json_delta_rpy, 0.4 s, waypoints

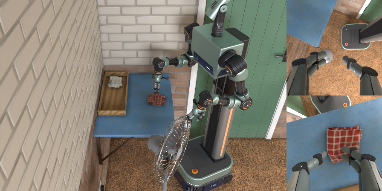R 315 -264 891, 4 6 -100, 59 81 7, 38, tips 0 -28 146, 12 27 147, -12 27 147. L 274 183 941, 10 -26 -96, -99 7 -12, 42, tips 0 30 146, 12 -29 146, -12 -29 147. Base. Camera 1166 1378 2322, -32 -71 -63, -91 41 -1

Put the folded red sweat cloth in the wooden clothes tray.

{"right": {"position": {"x": -1.0, "y": -2.8, "z": -0.7}, "rotation": {"roll": 0.2, "pitch": 0.0, "yaw": 0.0}, "thumb": {"thumb_x": 0.0, "thumb_y": -0.2, "thumb_z": 0.1}, "index": {"index_x": 0.0, "index_y": -0.1, "index_z": 0.1}, "middle": {"middle_x": 0.0, "middle_y": 0.0, "middle_z": -0.6}}, "left": {"position": {"x": -0.7, "y": -2.8, "z": 0.9}, "rotation": {"roll": 0.3, "pitch": -0.1, "yaw": 0.0}, "grip": 0.34, "thumb": {"thumb_x": 0.0, "thumb_y": -0.3, "thumb_z": -0.6}, "index": {"index_x": 0.0, "index_y": -0.1, "index_z": -0.1}, "middle": {"middle_x": 0.0, "middle_y": -0.3, "middle_z": 0.1}}, "base": {"forward": -0.1, "left": -0.9, "turn_left": 0.0}}
